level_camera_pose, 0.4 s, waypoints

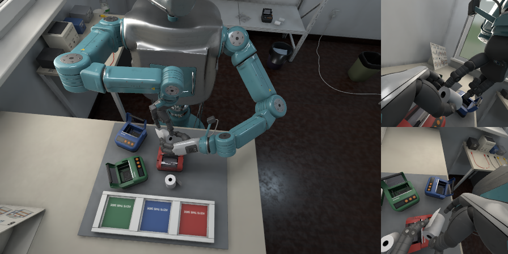R -73 650 389, 20 87 -45, -62 47 63, 48, tips 15 3 124, 15 88 125, 6 43 74. L -59 673 362, -63 46 62, 74 11 67, 35, tips 15 -19 124, 21 -71 126, 4 -69 125. Base. Camera 830, 3 85 52, 100 -4 0
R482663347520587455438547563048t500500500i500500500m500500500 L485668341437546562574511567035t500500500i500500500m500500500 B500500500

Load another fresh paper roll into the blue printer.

R482666346520586454438548563036t500509500i500491500 L485668341437547562574511567021t501486497i499511498m500505499
